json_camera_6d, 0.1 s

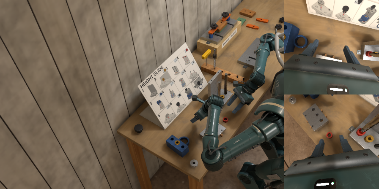R 483 70 1856, -50 73 48, -30 -66 69, 50. L 296 111 1825, -25 36 90, 67 -60 43, 82. Base. Camera 1531, -15 -68 -72
{"right": {"position": [0.483, 0.070, 1.856], "rotation": [-0.815, -0.202, -0.543, -0.298, -0.657, 0.692], "gripper": 0.050}, "left": {"position": [0.296, 0.111, 1.825], "rotation": [-0.695, -0.713, 0.095, 0.675, -0.601, 0.428], "gripper": 0.082}, "base": [0.000, 0.000, 0.000]}

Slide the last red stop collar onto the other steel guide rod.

{"right": {"position": [0.481, 0.095, 1.862], "rotation": [-0.782, -0.197, -0.591, -0.356, -0.638, 0.683], "gripper": 0.050}, "left": {"position": [0.278, 0.123, 1.814], "rotation": [-0.794, -0.604, 0.065, 0.546, -0.664, 0.511], "gripper": 0.082}, "base": [0.000, 0.000, 0.000]}
